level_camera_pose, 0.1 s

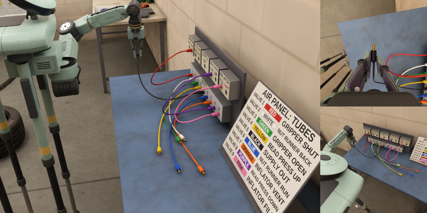R -144 607 1689, 0 100 10, 100 0 2, 14. Base. Camera 800, -2 49 87, 100 4 0
R464652672500600510600500502014 B500500500

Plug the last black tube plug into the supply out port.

R471645665502600509598500480000
